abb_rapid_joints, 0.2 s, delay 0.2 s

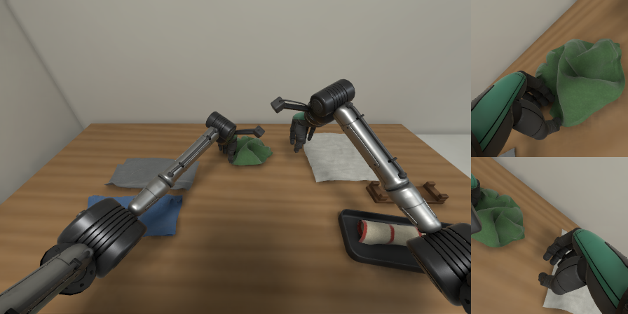R joints 50 27 -30 97 25 -91 33, 597 -186 983, 0 -1 -100, 100 -7 0, 22, tips 15 28 124, 21 65 125, 4 65 126, -13 65 122, -28 67 109. L joints 58 2 -43 61 14 -69 33, 663 15 880, 1 0 -100, -100 7 -1, 29, tips 15 -25 124, 21 -69 125, 4 -69 125, -13 -69 121, -28 -71 109. Torso joints 274. Base. Head 0 35. Camera 129 0 1336, 76 0 -65, 0 -100 0
T_ROB_R: MoveAbsJ [50.5,27.5,-30.0,96.8,25.5,-91.5,32.8], vmax, fine, tool0;
T_ROB_R: g_MoveTo 21.6;
T_ROB_R: Set_thumb [15.0,28.3,124.4];
T_ROB_R: Set_index [21.2,65.2,125.2];
T_ROB_R: Set_middle [3.9,64.7,125.6];
T_ROB_R: Set_ring [-12.8,65.0,121.8];
T_ROB_R: Set_little [-27.9,66.8,109.3];
T_ROB_L: MoveAbsJ [57.8,2.5,-42.5,61.0,14.4,-69.3,33.0], vmax, fine, tool0;
T_ROB_L: g_MoveTo 29.1;
T_ROB_L: Set_thumb [15.3,-24.8,124.1];
T_ROB_L: Set_index [21.1,-68.6,125.4];
T_ROB_L: Set_middle [3.9,-69.1,125.2];
T_ROB_L: Set_ring [-12.7,-69.4,121.3];
T_ROB_L: Set_little [-27.6,-71.2,109.1];
Set_torso [273.6];
Set_base [0.0,0.0,0.0];
Set_head [0.0,35.4];

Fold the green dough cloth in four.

T_ROB_R: g_MoveTo 21.3;
T_ROB_R: Set_thumb [15.0,28.7,124.0];
T_ROB_R: Set_index [21.0,64.5,125.3];
T_ROB_R: Set_middle [3.9,65.0,125.2];
T_ROB_R: Set_ring [-12.8,65.1,121.7];
T_ROB_R: Set_little [-27.9,67.0,109.3];
T_ROB_L: MoveAbsJ [57.5,2.3,-42.6,60.5,14.3,-68.6,33.0], vmax, fine, tool0;
T_ROB_L: g_MoveTo 29.2;
T_ROB_L: Set_thumb [15.4,-24.5,124.2];
T_ROB_L: Set_index [21.0,-68.7,125.3];
T_ROB_L: Set_middle [3.9,-68.4,125.1];
T_ROB_L: Set_ring [-12.7,-69.5,121.3];
T_ROB_L: Set_little [-27.5,-71.4,109.1];
Set_base [0.0,-0.1,0.0];
Set_head [0.1,35.4];
